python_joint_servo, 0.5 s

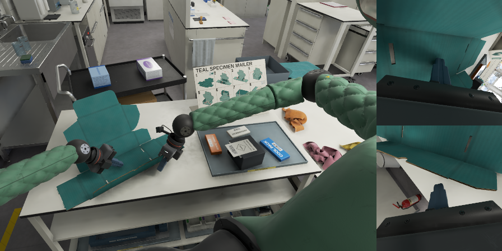R joints 75 31 -102 106 82 -46 30, 665 80 49, -4 50 -87, 68 -63 -39, 0. L joints 66 55 -93 97 103 -37 41, 779 228 16, 18 -62 -76, 19 -74 65, 0. Torso joints 815. Base. Camera 43 235 774, 72 -31 -62, -39 -92 2
right.servo_j([1.312, 0.541, -1.779, 1.849, 1.432, -0.808, 0.528])
right.gripper.move(0.000)
left.servo_j([1.152, 0.955, -1.620, 1.689, 1.806, -0.641, 0.711])
left.gripper.move(0.000)
torso.move(0.815)
base.move(0.000, 0.000, 0.000)

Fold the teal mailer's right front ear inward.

right.servo_j([1.267, 0.602, -1.731, 1.799, 1.651, -0.827, 0.759])
left.servo_j([1.147, 0.947, -1.626, 1.682, 1.807, -0.647, 0.708])
